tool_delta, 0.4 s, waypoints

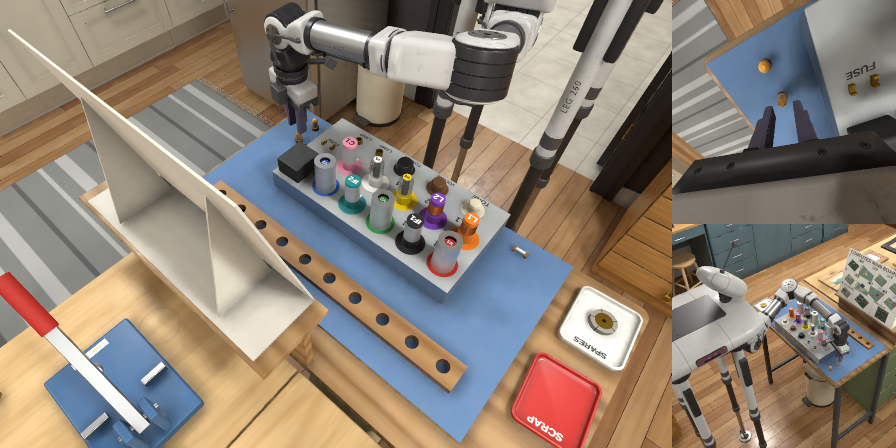R -88 645 755, 1 100 0, 60 -1 -80, 26. Base. Camera 1572, 0 80 59, 100 0 0

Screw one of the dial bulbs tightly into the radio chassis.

R502499532500499496500 B500500500
